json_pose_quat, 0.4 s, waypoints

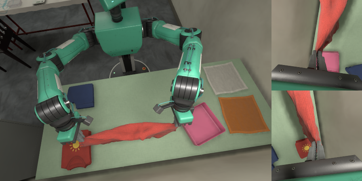R 806 -208 400, 37 0 -93, 93 1 37, 3. L 802 210 402, 38 0 -93, -93 0 -38, 4. Base. Camera 865 58 947, -41 0 -91, 13 99 -6
{"right": {"position": [0.806, -0.208, 0.400], "rotation": [0.135, 0.692, 0.697, 0.132], "gripper": 0.003}, "left": {"position": [0.802, 0.210, 0.402], "rotation": [0.135, -0.694, 0.694, -0.136], "gripper": 0.004}, "base": [0.000, 0.000, 0.000]}

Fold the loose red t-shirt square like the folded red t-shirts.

{"right": {"position": [0.806, -0.209, 0.397], "rotation": [0.135, 0.692, 0.696, 0.132], "gripper": 0.000}, "left": {"position": [0.802, 0.211, 0.400], "gripper": 0.003}}
